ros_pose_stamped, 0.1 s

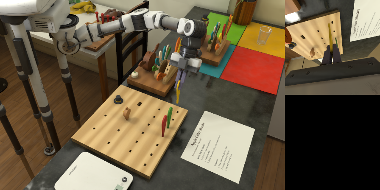R 764 -254 159, -17 -42 -89, 92 -38 1, 5. Base. Camera 691 -1056 844, -6 73 -68, 99 10 2
pose: {position: {x: 0.7640, y: -0.2543, z: 0.1593}, orientation: {x: 0.810, y: 0.539, z: -0.190, w: 0.131}}
gripper: {position: 0.0050}
base: {forward: 0.0000, left: 0.0000, turn_left: 0.000}

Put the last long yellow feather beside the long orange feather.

pose: {position: {x: 0.7495, y: -0.2328, z: 0.1860}, orientation: {x: 0.825, y: 0.544, z: -0.126, w: 0.084}}
gripper: {position: 0.0000}
base: {forward: -0.0002, left: -0.0001, turn_left: 0.000}
